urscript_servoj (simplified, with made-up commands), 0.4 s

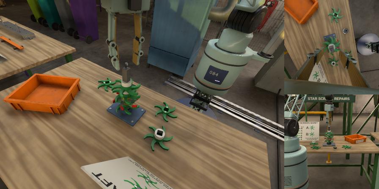R joints 25 34 97 1 50 -92, 743 -325 1079, 0 2 -100, -92 40 1, 71. Torso joints 150. Base. Camera 1098 -48 1320, -65 -36 -68, -54 84 8
servoj([0.4348, 0.5951, 1.6902, 0.0207, 0.8646, -1.6106])
rq_move(153)
set_torso([0.150])
set_base([0.000, 0.000, 0.0000])

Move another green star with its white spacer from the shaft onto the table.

servoj([0.4299, 0.6769, 1.7544, 0.0009, 0.7092, -1.5934])
set_base([0.000, 0.000, -0.0001])
